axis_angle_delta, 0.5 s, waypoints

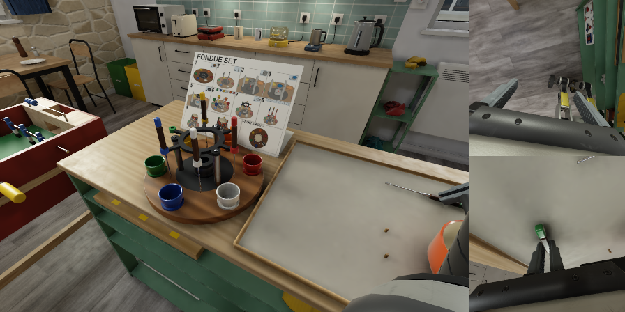R 121 -726 23, 51 26 -82, -45 89 0, 11. L 330 330 231, 0 0 -100, 0 -100 0, 110. Base. Head -34 37. Camera 112 -49 456, 66 -45 -61, -56 -83 0

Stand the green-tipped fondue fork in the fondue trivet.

right position: 6.6 4.5 8.2; rotation: -0.47 -0.37 0.80 18.0; gripper: 0.0
left position: 0.0 0.0 0.0
